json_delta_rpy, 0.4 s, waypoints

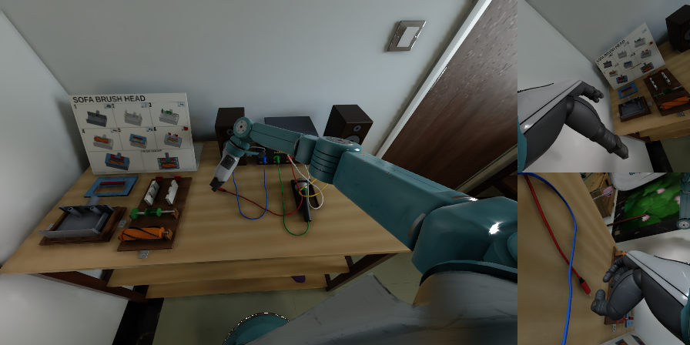R 590 -54 43, 33 34 -88, -71 70 1, 10, tips 18 29 107, 18 64 108, 6 44 74. L 418 379 418, 0 0 -100, -100 0 0, 96, tips 15 12 123, 21 -106 124, 4 -106 125. Base. Head -23 47. Camera 161 -31 531, 63 -27 -73, -39 -92 0

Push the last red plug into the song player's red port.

{"right": {"position": {"x": 0.7, "y": -1.0, "z": -39.9}, "rotation": {"roll": -0.2, "pitch": -0.4, "yaw": 0.5}, "thumb": {"thumb_x": 0.1, "thumb_y": -0.2, "thumb_z": 0.0}, "index": {"index_x": 0.0, "index_y": 0.1, "index_z": -0.1}, "middle": {"middle_x": -0.1, "middle_y": 0.1, "middle_z": -0.6}}, "left": {"position": {"x": 0.2, "y": 0.3, "z": -0.2}}, "base": {"forward": 0.2, "left": 0.0, "turn_left": 0.0}, "head": {"pan": 0.2, "tilt": 0.0}}
